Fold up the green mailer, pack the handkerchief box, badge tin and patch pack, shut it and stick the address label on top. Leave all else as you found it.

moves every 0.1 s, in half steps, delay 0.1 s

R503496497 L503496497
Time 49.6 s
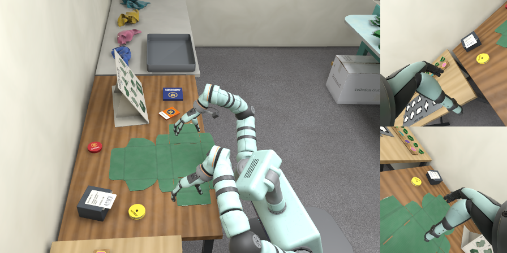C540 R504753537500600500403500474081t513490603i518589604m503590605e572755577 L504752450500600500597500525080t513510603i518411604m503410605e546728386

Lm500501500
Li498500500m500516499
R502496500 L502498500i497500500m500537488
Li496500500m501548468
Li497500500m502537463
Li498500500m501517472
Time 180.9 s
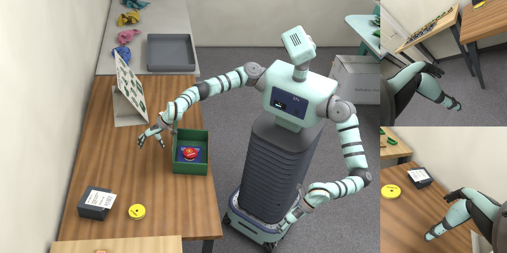C540 R463769533500600492400500498081t513489603i518589604m503590605e519742606 L605814465486598516575500566074t513504605i518417605m503417605e691786507

B497506449
B497507441
B497508434
B497508429
B497509425
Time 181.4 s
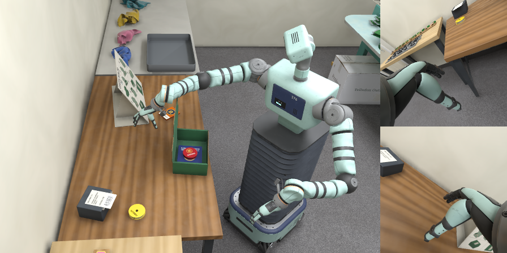C540 R452769578498600492403500522081t513489603i518589604m503590605e523742633 L573814478491598519589500546074t513504605i518417605m503417605e668786497

B496509423
B496509422
B497509423
B497509426
B497508431
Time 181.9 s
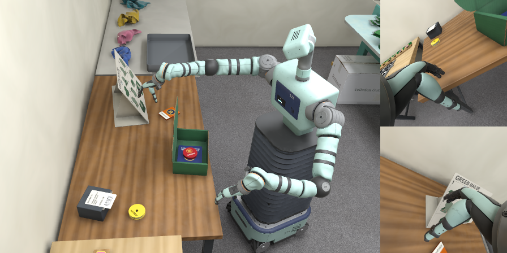C540 R453769628496600493412500547081t513489603i518589604m503590605e538742666 L543813499496598520598500521074t513504605i518417605m503417605e637786493

B497508437
B497507444
B497505452
B498504462
B499503472
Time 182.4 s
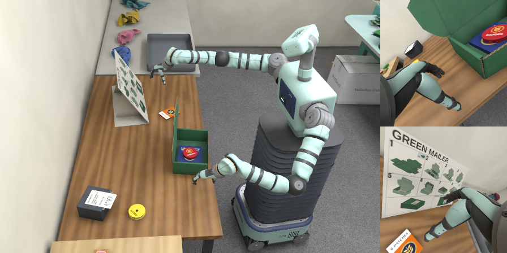C540 R465769670495600494425500566081t513489603i518589604m503590605e553742685 L523813524501598521600500498074t513504605i518417605m503417605e616786496

B499502483
hold
hold
hold
hold
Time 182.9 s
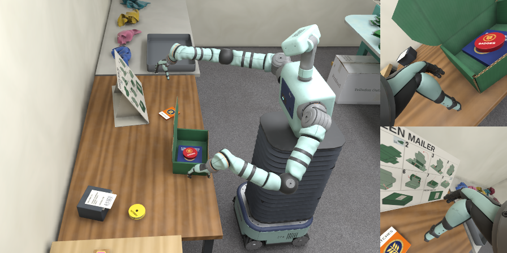C540 R467769675495600494427500568081t513489603i518589604m503590605e556742687 L520814527501598521600500495074t513504605i518417605m503417605e613786496

R506502499
R516524486498502502500
R525552474495502505500
R530578469495504505500
R530594467495506503500
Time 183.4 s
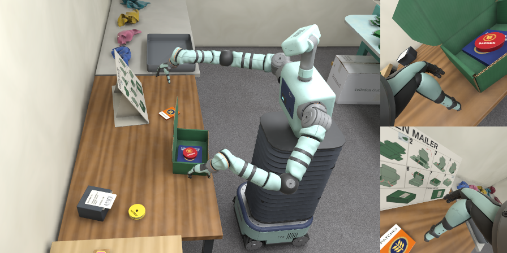C540 R470778671492599492428499569081t513489603i518589604m503590605e558751691 L520814527501598521600500495074t513504605i518417605m503417605e613786496

R531598463497508503500
R532598460498510500500
R527602466500508500500
R521596475500506500500e506540480
R514558487
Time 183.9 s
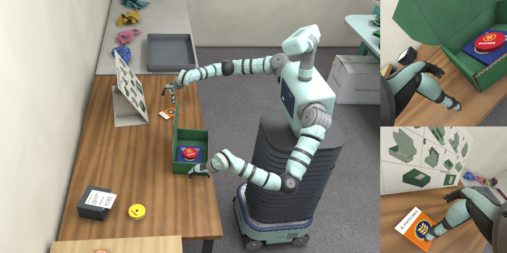C540 R478809661490599491434500575081t513489603i518589604m503590605e561765689 L520814527501598521600500495074t513504605i518417605m503417605e613786496

hold
R502498502
hold
R504500499
R507526492500498498500
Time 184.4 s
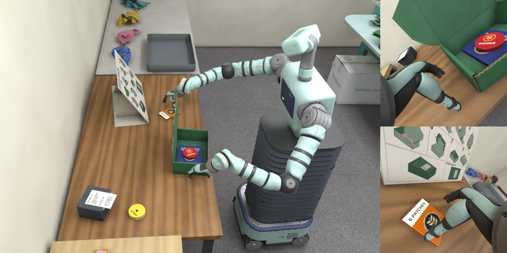C540 R478811660490599491434500575081t513489603i518589604m503590605e561766688 L520814527501598521600500495074t513504605i518417605m503417605e613786496

R507550486500496498500
R506552489
R503540497
R504520501
hold
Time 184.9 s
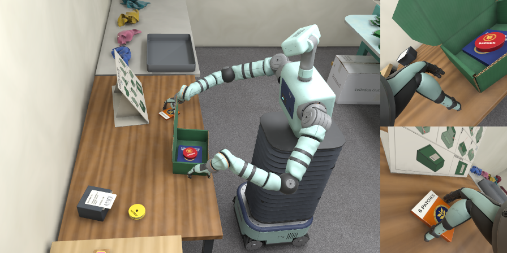C540 R479824658491599491433501574081t513489603i518589604m503590605e562771685 L520814527501598521600500495074t513504605i518417605m503417605e613786496

hold
Rt500502501i500495501m500497500
Rt500508501i500489501m500492500
Rt500511501i500486501m500488500
Rt500512501i500488500m500488500
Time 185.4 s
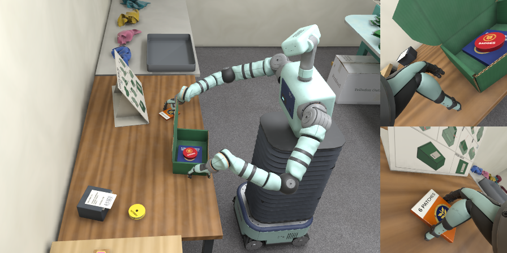C540 R479823658491599491433501574076t513494604i518581605m503585605e562771685 L520814527501598521600500495074t513504605i518417605m503417605e613786496

Rt500501500i499500500m500498500
Rt500506502i499498501m500503500
Rt500511502i500495501m500502500
Rt500513502i500492501m500499500
Rm500497500
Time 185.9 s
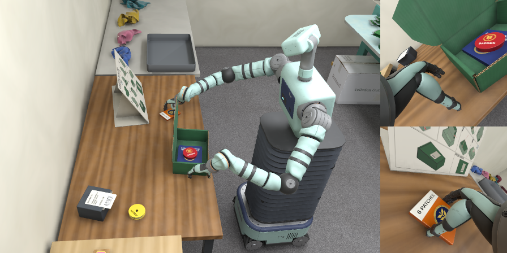C540 R479823658491599491433501574071t513497605i518580605m503582605e562771685 L520814527501598521600500495074t513504605i518417605m503417605e613786496

hold
Ri500491501
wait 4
R502494502
hold
hold
hold
R514456491500492500500
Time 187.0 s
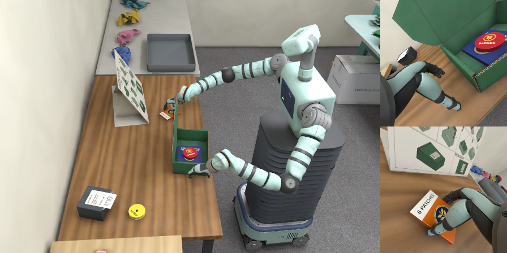C540 R479823658491599491433501574070t512498605i518580606m503581605e562771686 L520814527501598521600500495074t513504605i518417605m503417605e613786496

R530420477500484500500
R550424459500478500500e505482534
R566444445500474500500t502510501
R574460435500474500500
R575472431500476498500
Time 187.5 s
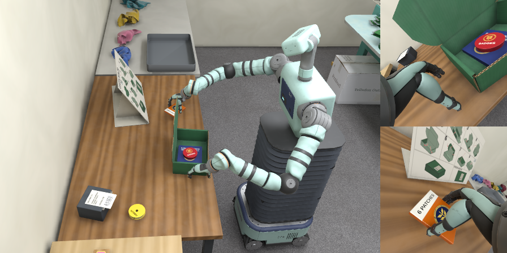C540 R491808648492599490421500561070t513497605i518580606m503581605e564769694 L520814527501598521600500495074t513504605i518417605m503417605e613786496

R575474429500476498500
R572474425500478498500
R567472420500480498500
R557470414500484498500
R537474406500486498500
